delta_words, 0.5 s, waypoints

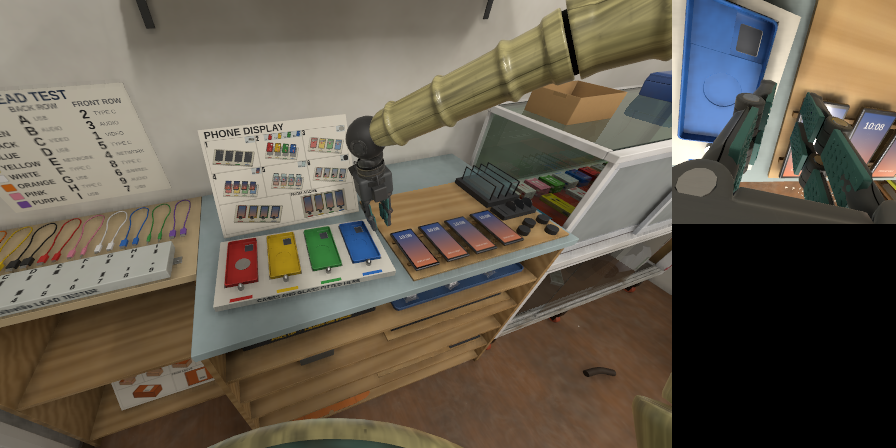R 112 452 559, 21 98 6, 94 -22 27, 26. Base. Camera 1391, 0 65 76, 100 0 0

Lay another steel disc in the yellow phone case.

R right 178 away 50 tipnear 1 ccw 1 tipleft 5 B500500500
